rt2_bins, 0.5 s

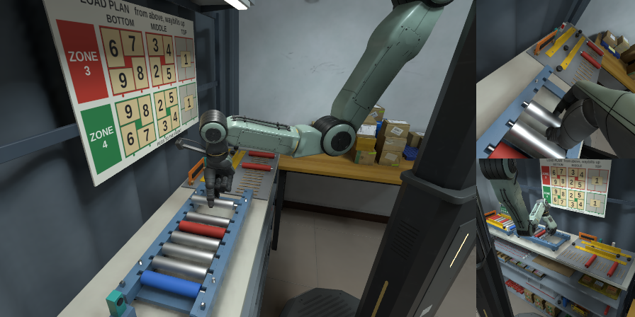R 260 482 950, -27 22 -94, 73 -59 -35, 12, tips 19 34 148, 21 78 150, 8 54 76, -14 51 67. Base. Camera -343 676 1385, 83 -38 -41, -41 -91 2

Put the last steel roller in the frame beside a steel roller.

0 128 128 119 128 128 124 255 128 128 128 128 128 128 128 128 128 128 128 128 128 128 128
